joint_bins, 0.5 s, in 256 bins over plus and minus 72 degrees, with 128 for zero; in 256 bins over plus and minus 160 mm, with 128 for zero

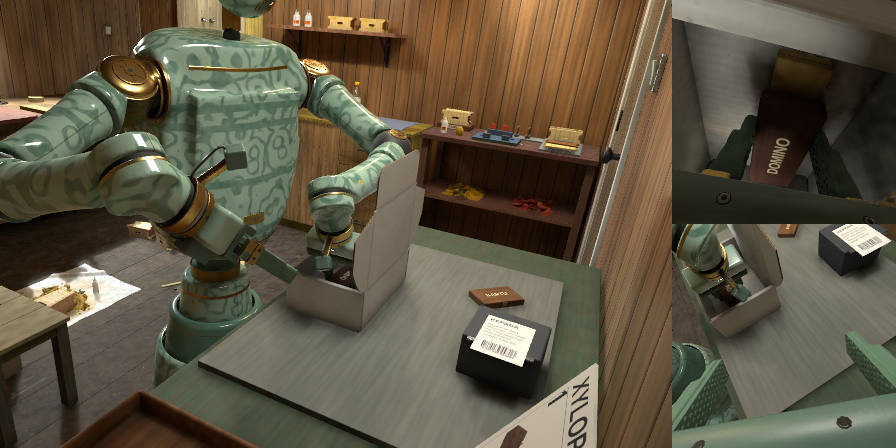R joints 57 60 -36 91 144 -98 -31, 508 -286 225, 11 75 -65, 99 -13 1, 110. L joints 77 0 -91 79 124 -137 57, 416 9 49, -9 37 -93, -97 -25 0, 49. Torso joints 323. Base. Camera 973 -686 519, -60 71 -37, 75 66 7

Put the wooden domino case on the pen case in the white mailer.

128 128 128 128 128 128 128 255 128 128 128 128 128 128 128 150 128 128 128 128
